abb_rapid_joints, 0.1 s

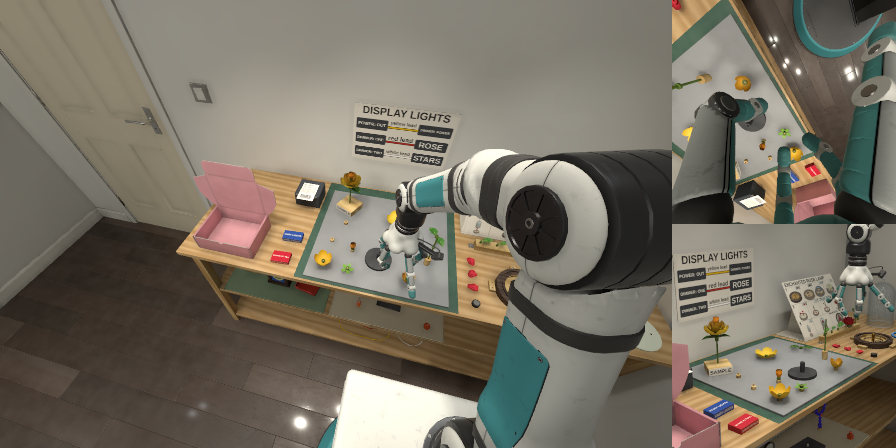R joints -18 18 117 0 44 -78, 496 139 269, 1 0 -100, -10 99 0, 56, tips 0 -44 147, 113 -37 129, 19 26 147, -19 26 147, -113 -37 129. Torso joints 793. Base. Camera 14 204 937, 65 16 -75, 24 -97 0
MoveAbsJ [-17.7,18.3,117.5,-0.2,43.9,-77.9], vmax, fine, tool0;
g_MoveTo 56.5;
Set_thumb [0.0,-43.8,147.0];
Set_index [112.7,-36.7,129.2];
Set_middle [19.0,26.3,147.3];
Set_ring [-19.0,26.3,147.3];
Set_little [-112.7,-36.7,129.2];
Set_torso [792.8];
Set_base [0.0,0.0,0.0];

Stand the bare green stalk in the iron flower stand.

MoveAbsJ [-17.7,18.4,117.3,-0.3,43.9,-77.9], vmax, fine, tool0;
g_MoveTo 40.7;
Set_thumb [0.0,-32.8,146.0];
Set_index [113.2,-37.0,129.1];
Set_middle [15.0,21.3,146.3];
Set_ring [-15.0,21.3,146.3];
Set_little [-113.2,-37.0,129.1];
Set_base [24.1,11.6,0.1];
